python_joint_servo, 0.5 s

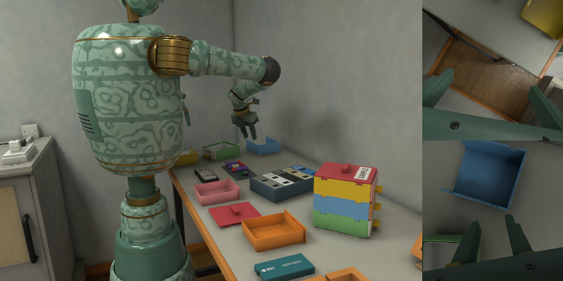R joints 83 18 -107 90 -145 72 56, 516 -41 94, 38 7 -92, 17 -99 -1, 37. L joints 22 65 -30 111 -128 96 -91, 373 322 115, 0 -34 -94, -100 3 -1, 110. Torso joints 425. Base. Camera -464 -1064 454, 58 78 -25, 79 -61 -6
right.servo_j([1.447, 0.307, -1.873, 1.566, -2.524, 1.264, 0.977])
right.gripper.move(0.037)
left.servo_j([0.378, 1.129, -0.517, 1.929, -2.225, 1.670, -1.592])
left.gripper.move(0.110)
torso.move(0.425)
base.move(0.000, 0.000, 0.000)

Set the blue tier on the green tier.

right.servo_j([1.431, 0.246, -1.833, 1.367, -2.532, 1.380, 1.139])
left.servo_j([0.378, 1.129, -0.517, 1.928, -2.225, 1.670, -1.593])
